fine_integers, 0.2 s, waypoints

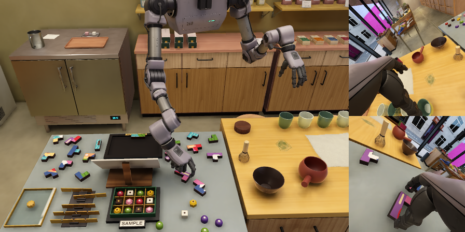R 547 -292 41, 0 0 -100, 77 64 0, 80, tips 15 -1 125, 25 94 125, 5 94 126, -11 40 66, -27 38 60. L 419 321 311, 0 0 -100, -100 0 0, 96, tips 15 12 123, 26 -105 124, 5 -106 125, -16 -106 122, -40 -102 103. Base. Camera 1367 -635 953, -77 29 -57, 36 93 -1
54725,-29246,4140,13371,28381,-26,8015,1468,-83,12466,2484,9432,12528,500,9432,12570,-1128,3981,6587,-2705,3766,5955,41907,32075,31088,-22253,22158,74,9600,1502,1200,12308,2592,-10543,12443,500,-10620,12530,-1612,-10633,12168,-3972,-10203,10318,0,0,0

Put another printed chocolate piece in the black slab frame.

54726,-29245,3440,13484,28322,-24,7991,1480,-73,12470,2501,9450,12526,500,9451,12571,-1145,3976,6539,-2720,3760,5934,41904,32077,31091,-22252,22158,73,9600,1500,1197,12309,2592,-10542,12444,500,-10619,12530,-1612,-10633,12168,-3972,-10202,10319,11,16,0
